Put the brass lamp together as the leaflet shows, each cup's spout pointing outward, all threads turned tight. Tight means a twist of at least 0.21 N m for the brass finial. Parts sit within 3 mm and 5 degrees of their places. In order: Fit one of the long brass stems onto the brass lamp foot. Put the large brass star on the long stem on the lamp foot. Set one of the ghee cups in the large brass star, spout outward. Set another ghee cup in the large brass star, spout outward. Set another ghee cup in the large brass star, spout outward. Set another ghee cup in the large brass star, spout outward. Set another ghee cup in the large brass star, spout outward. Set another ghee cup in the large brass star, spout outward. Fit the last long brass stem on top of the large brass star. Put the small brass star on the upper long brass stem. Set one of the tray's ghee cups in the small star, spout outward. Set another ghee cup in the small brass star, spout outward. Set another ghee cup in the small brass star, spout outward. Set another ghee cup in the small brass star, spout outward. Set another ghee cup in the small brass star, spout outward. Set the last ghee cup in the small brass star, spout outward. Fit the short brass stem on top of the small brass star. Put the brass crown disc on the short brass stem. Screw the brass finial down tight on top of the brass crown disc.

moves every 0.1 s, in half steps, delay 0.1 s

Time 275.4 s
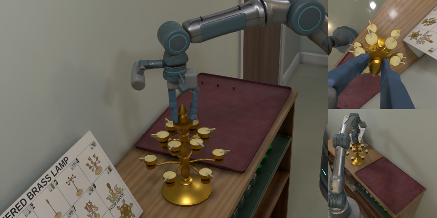C531 R495713590500600501406500467034e587646617

R511498487500376500500
R514496490500378500500
R515496493499378502500
R518496496499376502500
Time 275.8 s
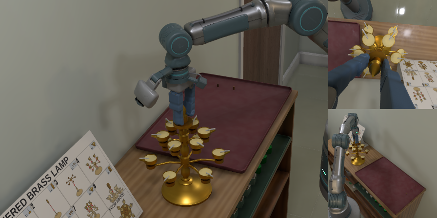C531 R497713588500600500455500411034e588644616

R520496499500376500500
R518496503500376500500
R517498506502376501500
R517498511502378501500
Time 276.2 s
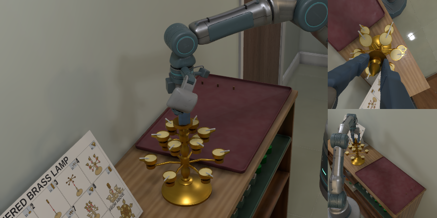C531 R501713588499600500542500409034e592641617

R517496513502378501500
R513498516501376498500
R508496518501376498500
R505496517500382500500
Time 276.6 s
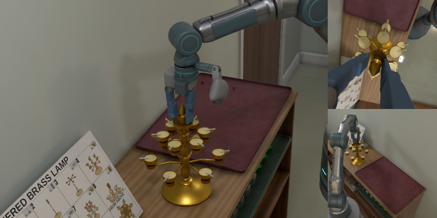C531 R503713591500600500599500485034e593640618

R503496516502392501500
R499498515502410501500
R498498510502434501500
R498498506500460500500
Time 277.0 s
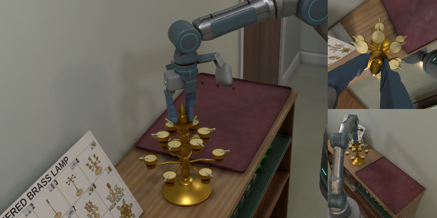C531 R502713593500600500591500542034e593639619

R500498504
R501498503500496500500
R501498503
hold
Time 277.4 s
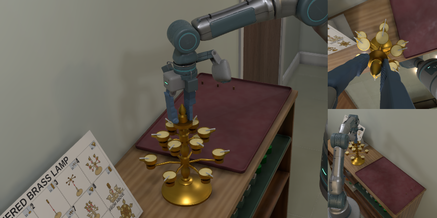C531 R502713593500600500589500546034e593640619

R501498503499502502466
hold
hold
R502496501
hold
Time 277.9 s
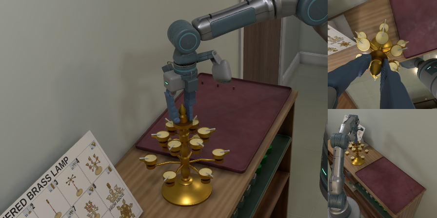C531 R502713593500600500589500545027e593639619

hold
R502496501499510502500
R503496499499530502500
R501496496499558502500
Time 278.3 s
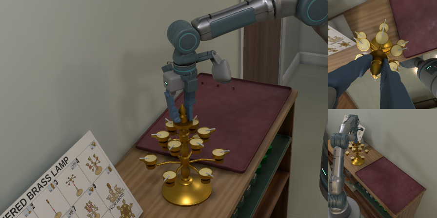C531 R502713593500600500591500541027e593640619

R503496492499584502500
R500496489499602502500
R498496489497614501500
R495496490497622501500
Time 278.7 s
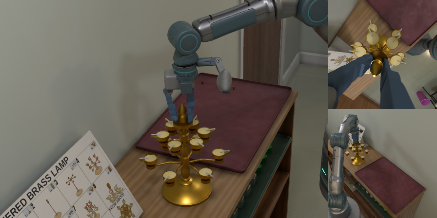C531 R502713590500600501595500470027e593640618

R493496491497624501500
R490496492497624501500
R489496496497624501500
R488496498497624501500
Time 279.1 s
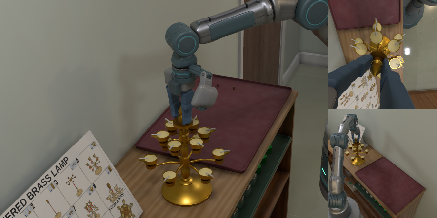C531 R501713588501600501546500411027e591642617

R489496502499622502500
R488496504499622502500
R489496507499624502500
R492496510499624502500
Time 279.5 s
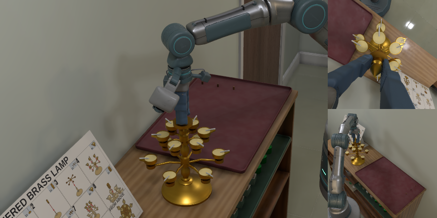C531 R498713588500600500461500408027e588644617

R493496512499624502500
R495496513499624502500
R498496516499624502500
R501496515497622501500
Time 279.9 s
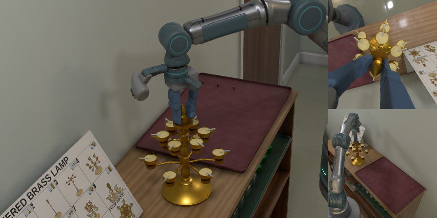C531 R496713591500600500404500472027e588645618

R505496517498622499500
R507496515500618500500
R508496512501610498500
R509496510501590498500
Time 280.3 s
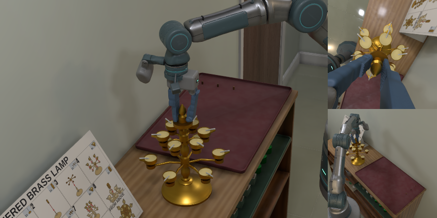C531 R496713593499600500416499554027e589643619

R509496505499566497500
R505496504498540499510
R504496501498518499507
hold
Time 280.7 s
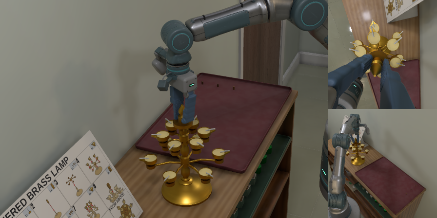C531 R497713594499600500446499584035e590643619

hold
R502498501500488500500
R499498502500470500500
R496498500502444501500
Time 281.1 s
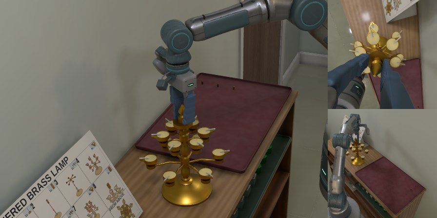C531 R497713594499600500442500581034e589643619

R492498497502418501500
R495498492502398501500
R498496489500384500500
R501496485500378500500
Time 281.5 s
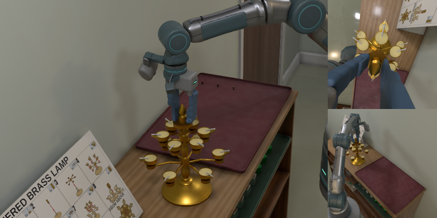C531 R495713593500600500406500533034e587645618

R503496486501376503500
R507498486501376503500
R511498487500376500500
R512498490500376500500
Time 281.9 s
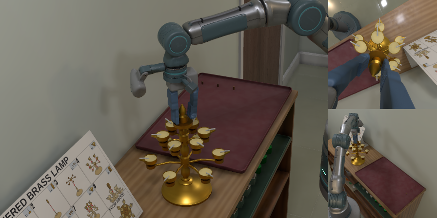C531 R496713589499600500415500447034e587645617

R515498493500378500500
R518496496502378501500
R520496499502376501500
R518496503500376500500
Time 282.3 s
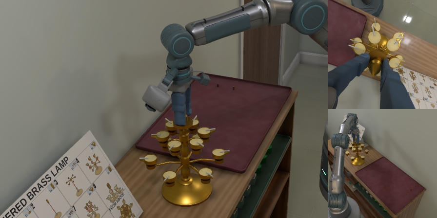C531 R498713588499600501486501401034e590643616

R519496507500376500500
R517496511500376500500
R517496513502376501500
R513498516502378501500
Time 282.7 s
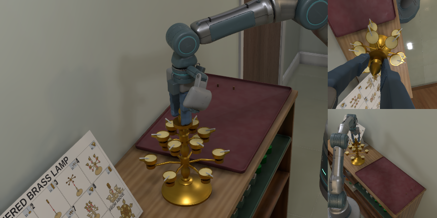C531 R502713589499600500569500427034e593640618

R509498516502378501500
R505496517502382501500
R501498515502390501500
R499498515503410499500
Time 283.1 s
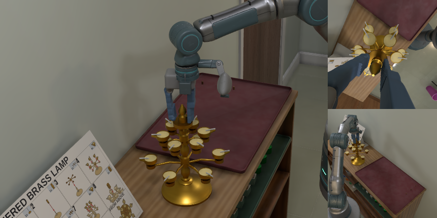C531 R503713591499600500600501504034e594639619

R498498510503434499500
R498498506500460500500
hold
R499498504
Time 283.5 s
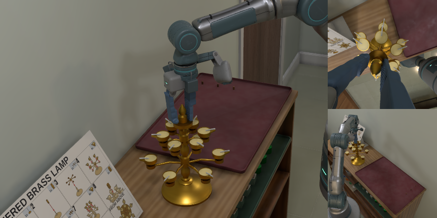C531 R502713593500600500589500545034e593639619

hold
hold
R501498503501500503466
hold
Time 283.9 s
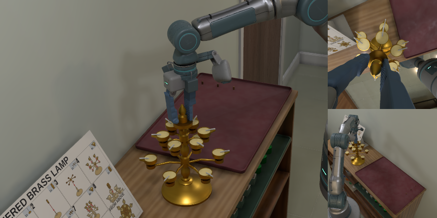C531 R502713593500600500589500545034e593639619

hold
R502496501500502500500
hold
hold
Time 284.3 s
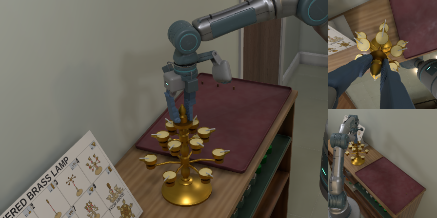C531 R502713593500600501589500545027e593639619

R502496501497504501500
R501496498497522501500
R501496498499544502500
R500496494499572502500
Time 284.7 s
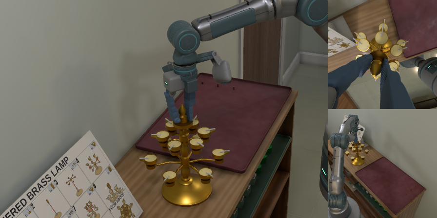C531 R502713593500600500593500536027e593640619

R499496491497596501500
R497496490497614501500
R495496490497622501500
R493496491497624501500
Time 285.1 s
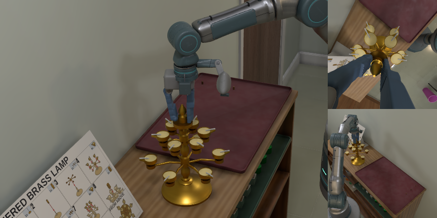C531 R502713590500600501595500468027e592641618

R490496492497624501500
R489496496497624503500
R486496497499624504500
R487496501499626502500
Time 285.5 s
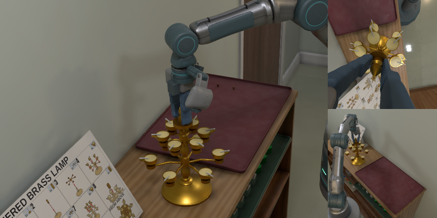C531 R500713588500600500535500406027e590642617

R486496503499626502500
R486496508499624502500
R488496510499624502500
R491496514499624502500
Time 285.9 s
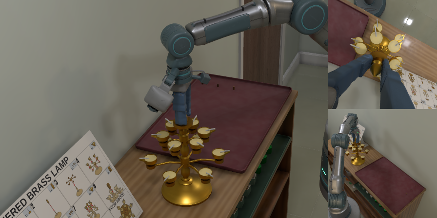C531 R498713588501600500450501413027e588645617

R493496514499626502500
R496496518499626502500
R498496516499624502500
R502496518500622500500
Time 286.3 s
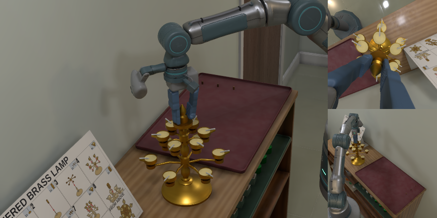C531 R496714591500600500401500485027e587645618

R505496517500620500500
R508496514500614500500
R508496512500600500500
R507496509500576500500
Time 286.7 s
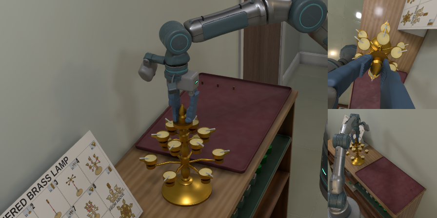C531 R497714594499600500428499569027e589643619

R506496507500550500510
R503496503500526500507
hold
R504498501
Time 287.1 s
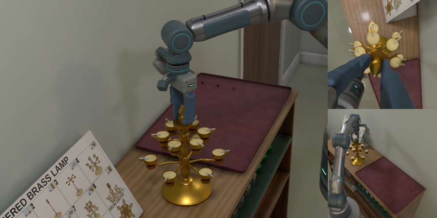C531 R497713594499600500446499584037e589643619

R504498501500494500500
R499498502500478500500
R495496502500456500500
R494498500501428498500
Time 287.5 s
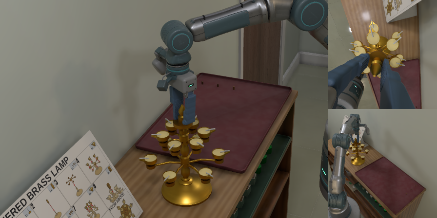C531 R497713594499600500438499578034e589643619

R496498494500404500500
R496498488502388501500
R499496485502380501500
R504496484502376501500
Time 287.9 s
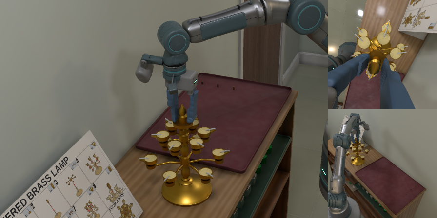C531 R495713592500600501402500520034e587646618

R507498486500376500500
R510496489500376500500
R512498490500376500500
R514498490500376500500
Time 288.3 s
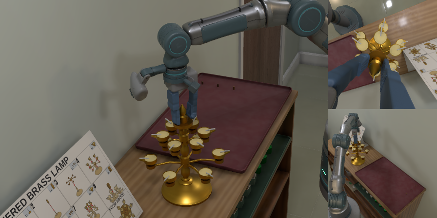C531 R496713589500600501423500437034e587645616

R517498494500378500500
R518496498500378500500
R519496501500376500500
R519496505500376500500
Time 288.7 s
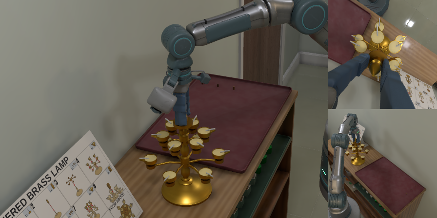C531 R499714588500600501500501400034e590643616

R518498509500376500500
R515496512502378501500
R514496514502378501500
R511498517502376501500
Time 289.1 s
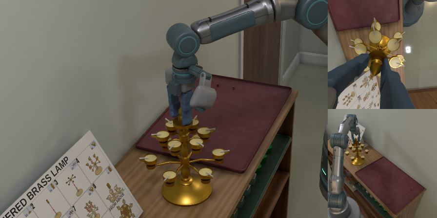C531 R502714589499600500584501445034e593640618

R508496518502378501500
R502496518503388499500
R499496515503402499500
R496498511500424500500
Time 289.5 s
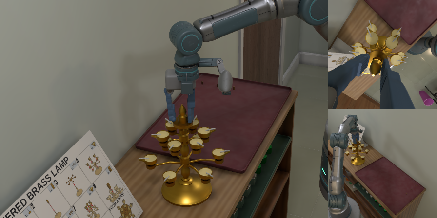C531 R503713592499600500599500515034e594639619

R497498508500448500500
R498498506502474501500
hold
hold
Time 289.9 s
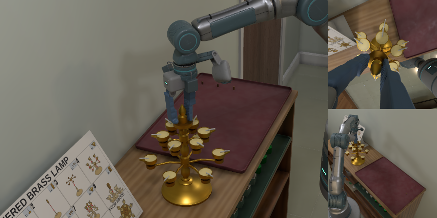C531 R502713593500600501589500546034e593640619

R501498503500502500466
hold
hold
R502498501499502502500
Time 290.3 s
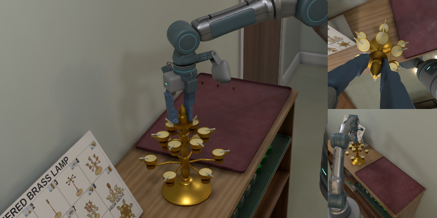C531 R502713593500600501589499546026e593640619

R502498501499504502500
R502498501499516502500
R503498499497532501500
R503498497497550501500
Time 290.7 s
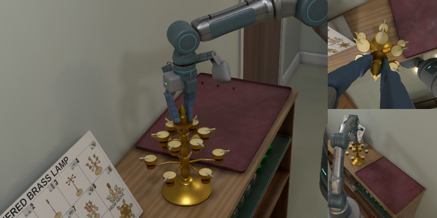C531 R502713593500600501592500539026e593640619

R502498494497566501500
R502498494500576500500
R500498494498578499500
R500498494497570501500
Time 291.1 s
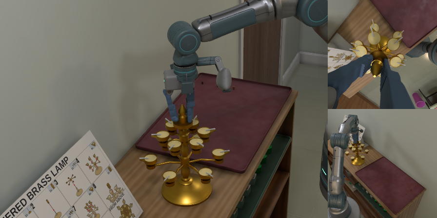C531 R502714591500600500600500493025e593640619

R500498496497558501500
R499498497499552502500
R497498497499550502500
R497498497499550502500
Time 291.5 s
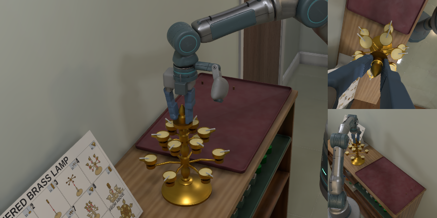C531 R502714590500600500589500453025e592640618

R497498497500550500500
R496498499500550500500
R496498499499550502500
R496498499499550502500
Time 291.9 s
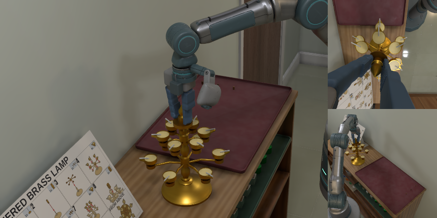C531 R501714589500600500567500426025e592641617

R496498499499550502500
R496498500499550502500
R496498500497548501500
R496498500497536501500
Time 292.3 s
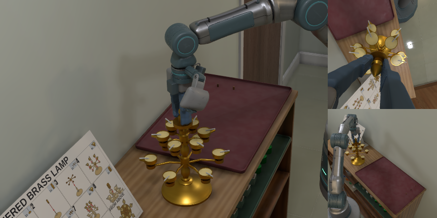C531 R501714589500600500539500408025e591642617

R497498501499526502500
R503498503500492500500
hold
hold
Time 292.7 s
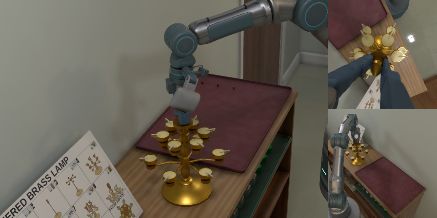C531 R500714588500600500533500405025e591642617

hold
hold
R503498503500508500500
R501498503500516500500
R501498503500514500500
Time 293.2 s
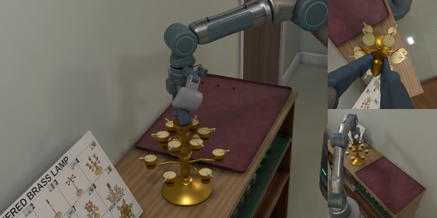C531 R500714588500600500529500404025e591642617

hold
hold
R501498503500510500500
R501498503500514500500
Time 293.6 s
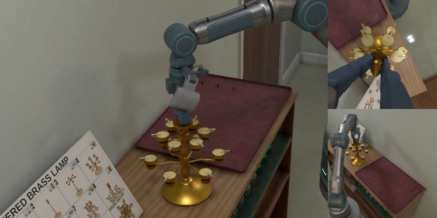C531 R500714588500600500525500403025e590642617

hold
hold
R501498503500504500525
hold
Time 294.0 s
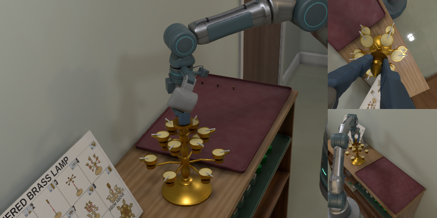C531 R500714588501600500522500402025e590642617

hold
hold
hold
hold
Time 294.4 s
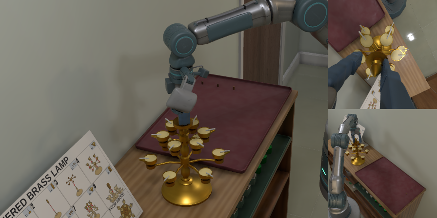C531 R500714588501600500520500402051e590643617

R503494503
R504476501
R504452500
R505428498
R511420500
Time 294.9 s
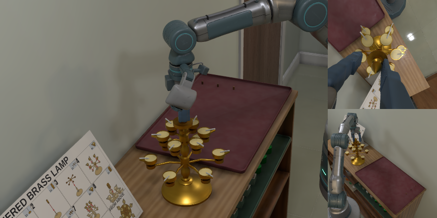C531 R500706588500600500520500402051e591642617

R535426509
R563440519
R588452526
R596462529
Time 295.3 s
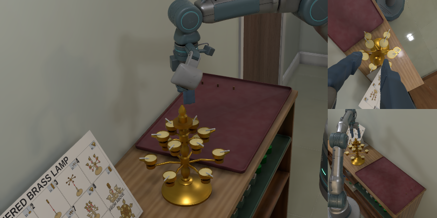C531 R508694590500600500520500402051e601634620

R594470528
R588474526
R571478522
R551484517
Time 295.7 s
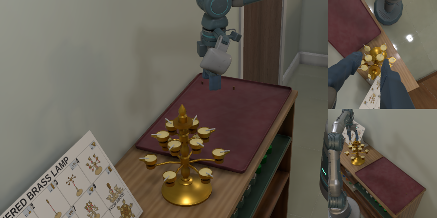C531 R528688595500600500520500402051e619624626

R526492510
hold
hold
hold
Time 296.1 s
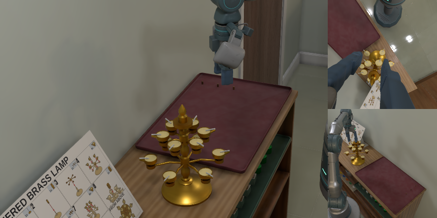C531 R531688596500600500520500402051e621623627

hold
hold
hold
hold
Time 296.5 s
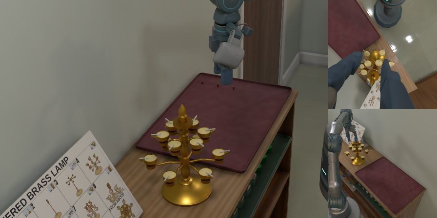C531 R531687596501600500520500402051e621623626

hold
hold
hold
hold
